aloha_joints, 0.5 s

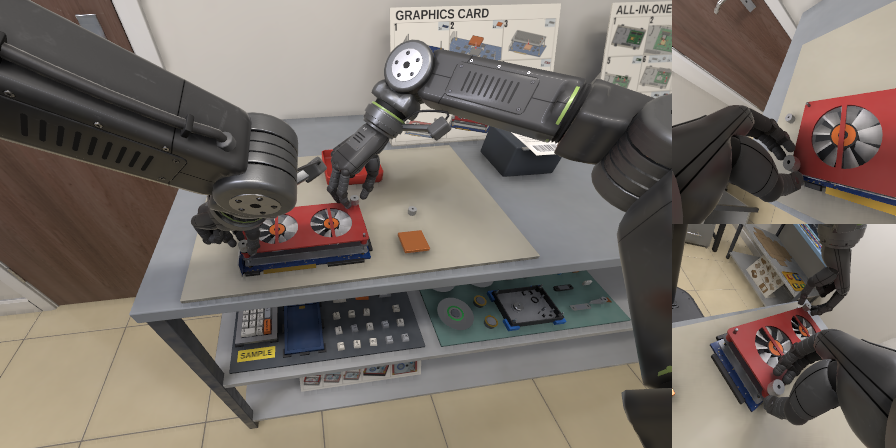R joints 104 36 -99 81 136 -77 -70, 512 -96 67, 0 0 -100, -37 93 0, 22, tips 14 22 104, 20 57 105, 5 56 105, -9 34 52, -18 33 47. L joints 144 12 -129 122 101 -74 135, 431 83 67, 0 -1 -100, -71 -70 0, 22, tips 13 -22 104, 20 -57 105, 5 -56 105, -8 -34 51, -18 -33 46. Torso joints 533. Base. Camera 134 -12 386, 70 -10 -71, -14 -99 0
[2.512, 0.211, -2.252, 2.124, 1.758, -1.296, 2.351, 0.27, 0.013, -0.022, 0.104, 0.020, -0.057, 0.105, 0.005, -0.056, 0.105, -0.008, -0.034, 0.051, -0.018, -0.033, 0.046, 1.816, 0.622, -1.725, 1.417, 2.369, -1.347, -1.228, 0.27, 0.014, 0.022, 0.104, 0.020, 0.057, 0.105, 0.005, 0.056, 0.105, -0.009, 0.034, 0.052, -0.018, 0.033, 0.047, 0.533, 0.000, 0.000, 0.000]

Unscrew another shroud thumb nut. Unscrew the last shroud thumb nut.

[2.484, 0.559, -2.253, 2.321, 1.359, -0.963, 1.663, 0.28, 0.013, -0.022, 0.105, 0.020, -0.057, 0.105, 0.005, -0.057, 0.105, -0.008, -0.033, 0.055, -0.018, -0.033, 0.049, 2.076, 0.773, -2.003, 1.826, 2.007, -0.788, -0.172, 0.27, 0.013, 0.022, 0.104, 0.020, 0.058, 0.105, 0.005, 0.056, 0.105, -0.008, 0.033, 0.056, -0.018, 0.033, 0.049, 0.533, 0.000, 0.000, 0.000]
